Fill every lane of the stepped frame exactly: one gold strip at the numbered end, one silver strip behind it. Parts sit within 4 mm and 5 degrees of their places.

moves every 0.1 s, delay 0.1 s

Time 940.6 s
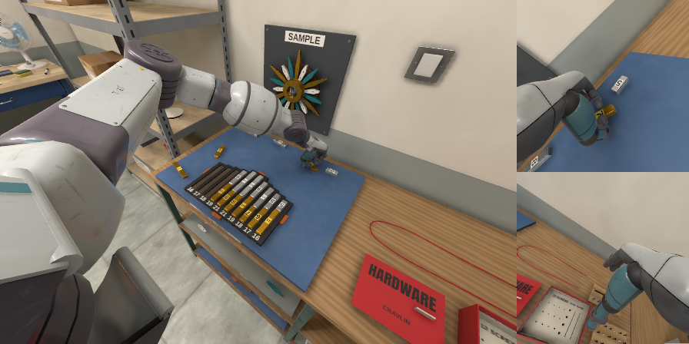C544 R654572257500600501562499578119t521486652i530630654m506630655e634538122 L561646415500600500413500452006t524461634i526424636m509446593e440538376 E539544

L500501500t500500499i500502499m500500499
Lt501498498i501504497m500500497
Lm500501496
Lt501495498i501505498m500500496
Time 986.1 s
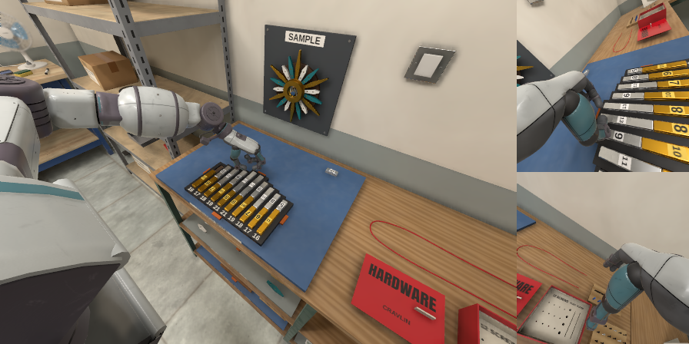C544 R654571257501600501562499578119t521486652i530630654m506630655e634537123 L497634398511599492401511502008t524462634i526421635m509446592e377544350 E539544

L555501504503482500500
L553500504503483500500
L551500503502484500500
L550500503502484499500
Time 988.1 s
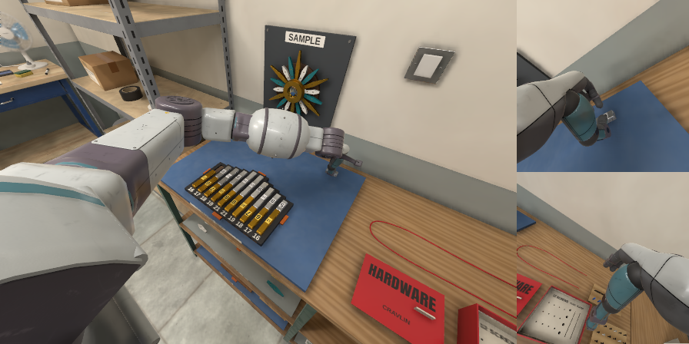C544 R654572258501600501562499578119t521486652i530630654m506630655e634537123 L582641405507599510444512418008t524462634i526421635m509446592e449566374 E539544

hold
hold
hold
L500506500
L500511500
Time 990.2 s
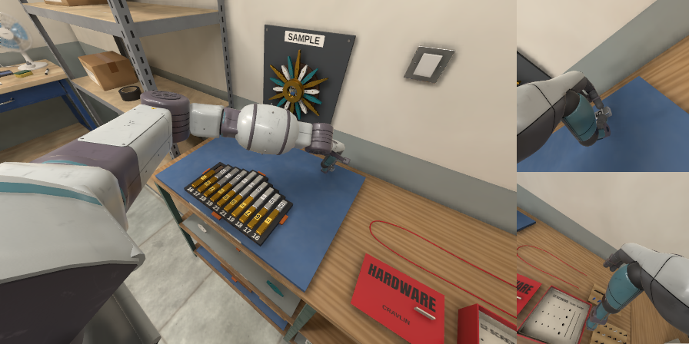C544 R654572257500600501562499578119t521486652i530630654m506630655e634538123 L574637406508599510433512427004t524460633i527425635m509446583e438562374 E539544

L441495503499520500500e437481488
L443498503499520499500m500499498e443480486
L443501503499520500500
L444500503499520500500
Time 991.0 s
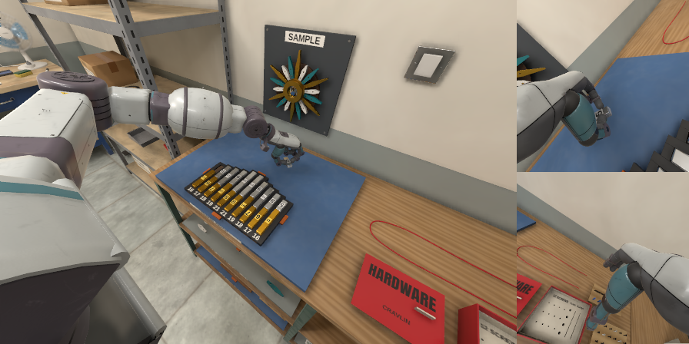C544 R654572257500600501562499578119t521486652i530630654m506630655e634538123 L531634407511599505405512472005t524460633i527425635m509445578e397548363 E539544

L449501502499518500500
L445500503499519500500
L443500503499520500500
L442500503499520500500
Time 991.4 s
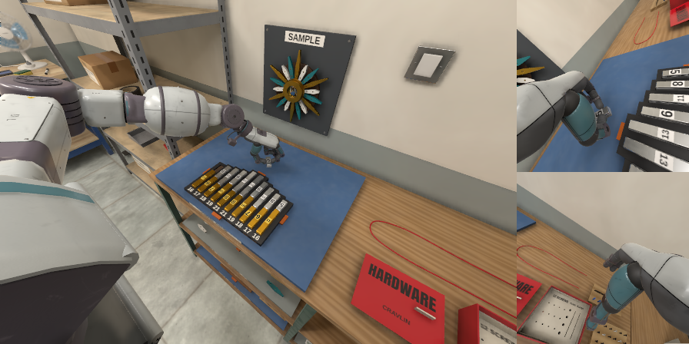C544 R654572257500600501562499578119t521486652i530630654m506630655e634538122 L510634408512599502401512495005t524460633i527425635m509445578e385548356 E539544

L442500503499520501500e484495488
L442500503499520501500e487495490
L443500503499520501500e490496492
L443502502499520501500e492498494
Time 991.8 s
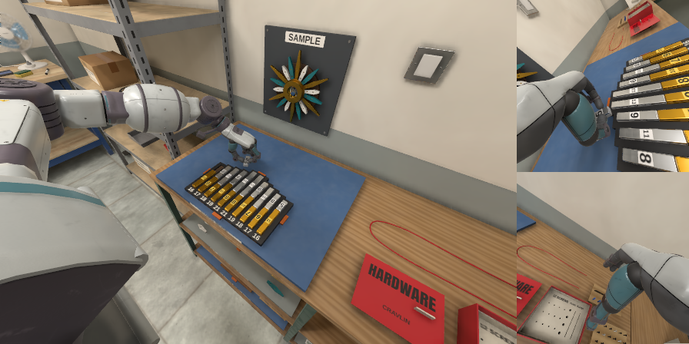C544 R654572258501600501562499578119t521486652i530630654m506630655e634538123 L488634409512599499403512522005t524460633i527425635m509445578e377547350 E539544

L446504503499520501500
L451509503499520501500
L463513502499517501500
L476515502499513501500
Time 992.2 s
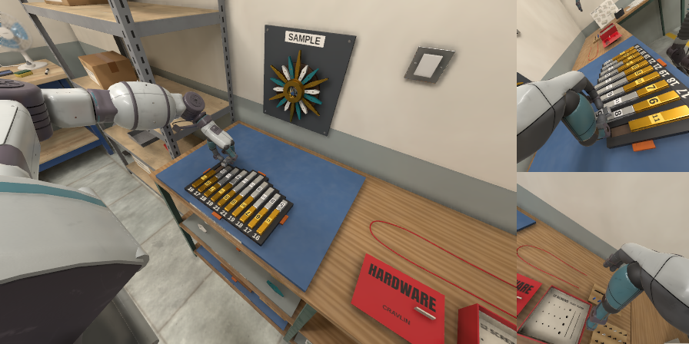C544 R654572257500600501562499578119t521486652i530630654m506630655e634538123 L466635410512599495413512547005t524460633i527425635m509445578e375546348 E539544

L489511501499508501500
L496505500
L499501500500501501500
hold
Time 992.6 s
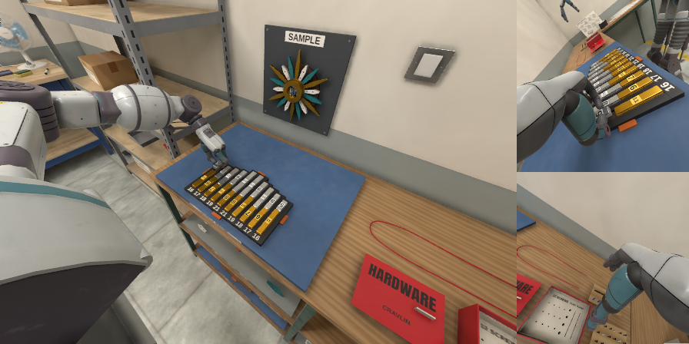C544 R654572257500600501562499578119t521486652i530630654m506630655e634537122 L460640410511599493419513558005t524460633i527425635m509445578e377548349 E539544

hold
hold
hold
L499505498500501500500
L497509496
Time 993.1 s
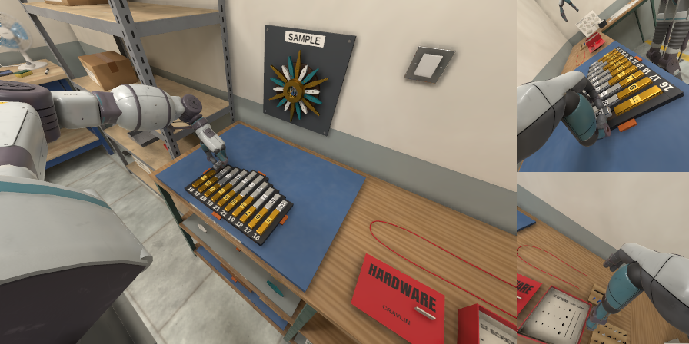C544 R654572257500600501562499578119t521486652i530630654m506630655e634537123 L460640410510599493420512558005t524460633i527425635m509445578e377548349 E539544

L497509495500501500500
L497505496
L498504498499500499500
L499505500499500498500
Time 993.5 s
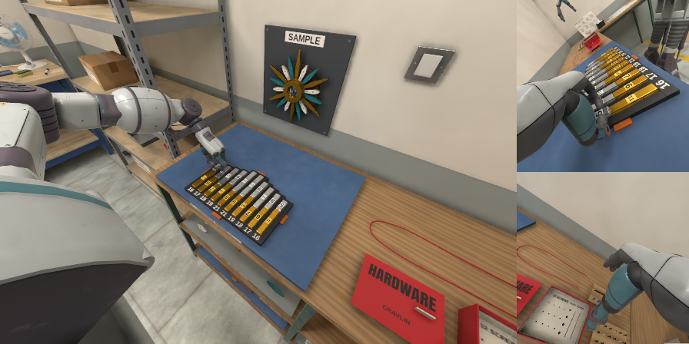C544 R654572257500600501562499578119t521486652i530630654m506630655e634537123 L459643409510599493420512559005t524460633i527425635m509445578e376548349 E539544

L500504501499500498500
L500502500
hold
hold
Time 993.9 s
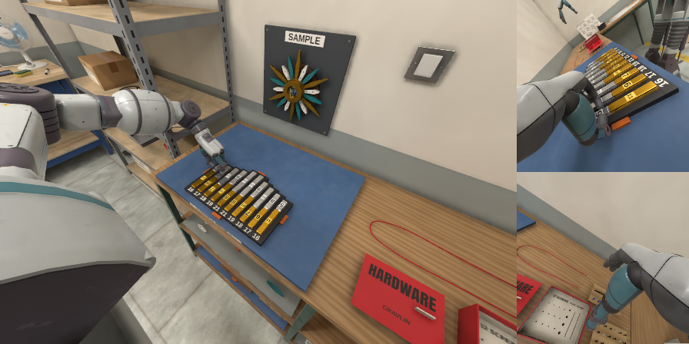C544 R654572257500600501562499578119t521486652i530630654m506630655e634537122 L459644408512599492421515559005t524460633i527425635m509445578e377549349 E539544

hold
hold
hold
L500501500t500497499i500503499
Lt499500500i500501500
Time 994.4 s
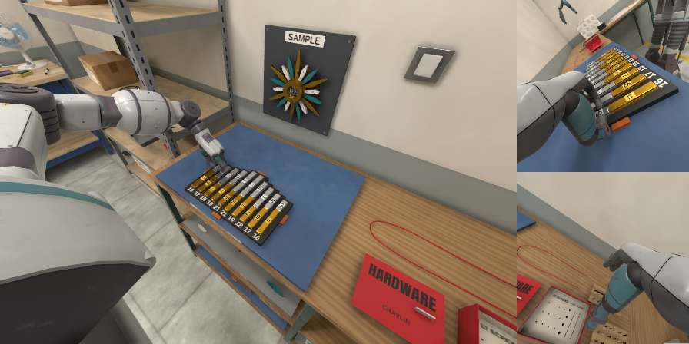C544 R654572257500600501562499578119t521486652i530630654m506630655e634537123 L459644408512599492421515559005t524460633i527425635m509445578e377549349 E539544

L500500500t500501500i500499500
L500497500
L499489500t500502500i500498500
L499481497i500498500m500501504
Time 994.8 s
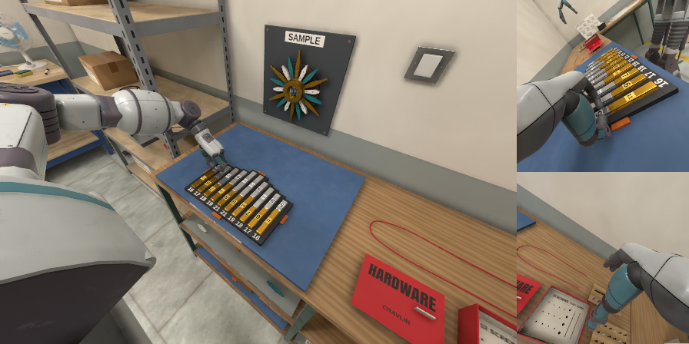C544 R654572257500600501562499578119t521486652i530630654m506630655e634537123 L459644408512599492421515559006t524461633i527424635m509445578e377549349 E539544

L495476490t500504500i499495500m500500507
L492476480t500508502i499492500m500500507
L487476471t500510502i498490500m500500508
L485475465t501510501i499489500m500500507
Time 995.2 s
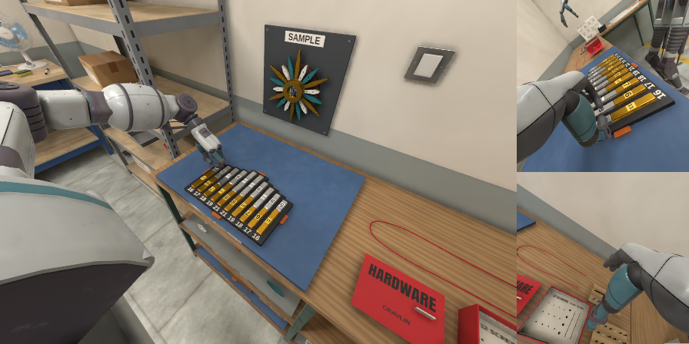C544 R654572257500600501562499578119t521486652i530630654m506630655e634537122 L457636405512599492420514559013t524465633i526419635m509445585e371545345 E539544

L483475463t499510504i498490504m500500506
L483476462t497509508i498493507
L484479465t496507507i498495507e475488470
L487483469t497503504i499496505e480493474
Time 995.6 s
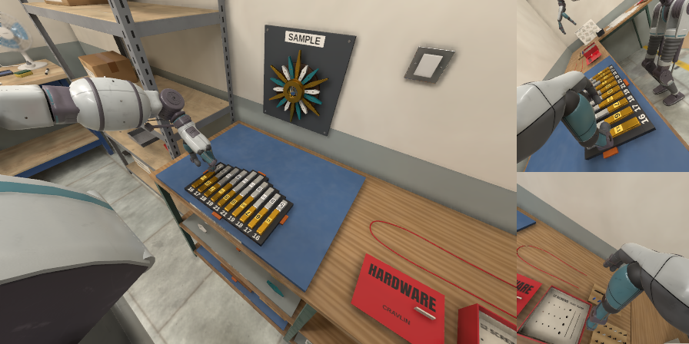C544 R654572257500600501562499578119t521486652i530630654m506630655e634538123 L450626390512599492420514559032t523478639i524406640m509445592e360538333 E539544

L491491478
L494497486t499500501
Lt502501500
hold
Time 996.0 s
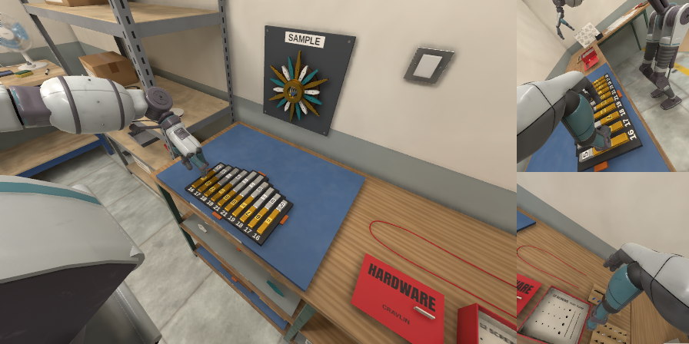C544 R654572258500600501562499578119t521486652i530630654m506630655e634537123 L446621381512599492420514559038t520481643i522402645m509445593e354536325 E539544

L500500501t502501500
hold
hold
hold
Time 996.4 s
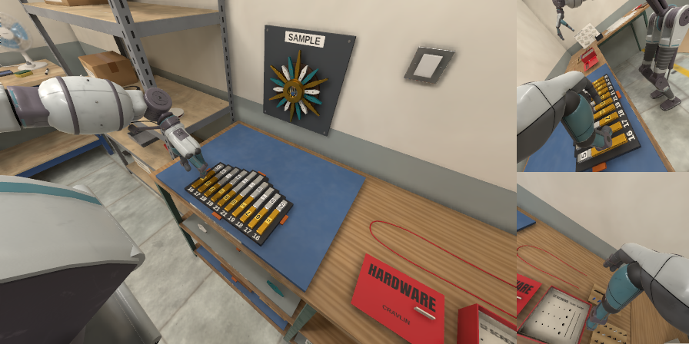C544 R654572257500600501562499578119t521486652i530630654m506630655e634537123 L446621380512599492421515559039t522482643i522402645m509445593e353536324 E539544

hold
hold
hold
hold
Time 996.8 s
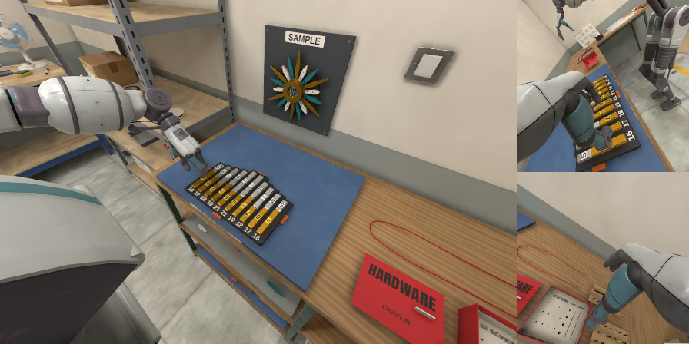C544 R654572257500600501562499578119t521486652i530630654m506630655e634537123 L446621380512599492421515559039t522483643i522402645m509445593e353536324 E539544

hold
hold
hold
hold
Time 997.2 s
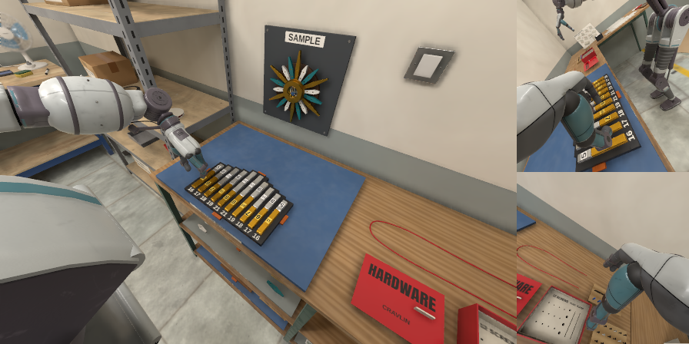C544 R654572258500600501562499578119t521486652i530630654m506630655e634537123 L446621380512599492421515559039t522483643i522402645m509445593e353536324 E539544

done
